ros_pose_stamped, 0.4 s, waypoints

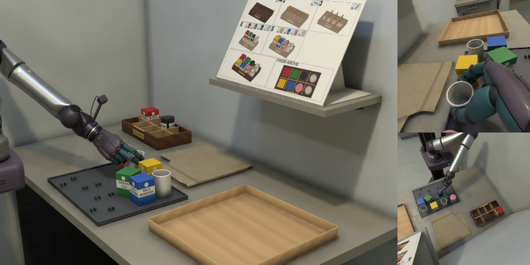R 491 -110 76, 73 -13 -67, -17 -99 0, 48, tips 15 15 124, 24 78 125, 6 78 125, -10 40 62, -21 40 56. Base. Camera -342 -1607 717, 56 77 -32, 81 -59 -2
pose: {position: {x: 0.4913, y: -0.1099, z: 0.0760}, orientation: {x: 0.911, y: -0.076, z: 0.404, w: 0.035}}
gripper: {position: 0.0483}
thumb: {thumb_x: 0.0147, thumb_y: 0.0146, thumb_z: 0.1243}
index: {index_x: 0.0239, index_y: 0.0780, index_z: 0.1254}
middle: {middle_x: 0.0059, middle_y: 0.0777, middle_z: 0.1250}
ring: {ring_x: -0.0097, ring_y: 0.0399, ring_z: 0.0618}
little: {little_x: -0.0207, little_y: 0.0397, little_z: 0.0561}
base: {forward: 0.0000, left: 0.0000, turn_left: 0.000}

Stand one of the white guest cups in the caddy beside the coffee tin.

pose: {position: {x: 0.5473, y: -0.0716, z: 0.1108}, orientation: {x: 0.915, y: 0.013, z: 0.404, w: -0.004}}
gripper: {position: 0.0336}
thumb: {thumb_x: 0.0152, thumb_y: 0.0242, thumb_z: 0.1229}
index: {index_x: 0.0235, index_y: 0.0725, index_z: 0.1251}
middle: {middle_x: 0.0059, middle_y: 0.0728, middle_z: 0.1240}
ring: {ring_x: -0.0096, ring_y: 0.0408, ring_z: 0.0570}
little: {little_x: -0.0211, little_y: 0.0408, little_z: 0.0527}
base: {forward: -0.0001, left: -0.0002, turn_left: 0.000}
